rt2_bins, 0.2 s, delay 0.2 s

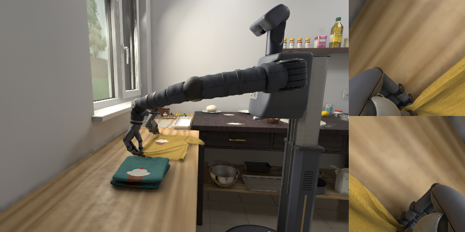R 661 -263 872, -47 -21 -85, 87 1 -49, 0, tips 15 37 125, 21 52 126, 3 52 127, -13 47 122, -28 49 110. L 659 115 875, -47 21 -86, -87 -1 48, 0, tips 16 -38 125, 22 -53 126, 5 -51 127, -13 -47 122, -28 -49 109. Base. Camera 378 980 1206, 13 -98 -17, -99 -13 0

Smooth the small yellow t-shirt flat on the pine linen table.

0 128 128 129 128 128 128 135 127 111 129 128 140 128 128 137 127 129 133 128 129 135 127 128 128 129 128 128 128 135 128 145 128 127 120 126 129 117 127 129 124 127 129 123 127 128 128 128
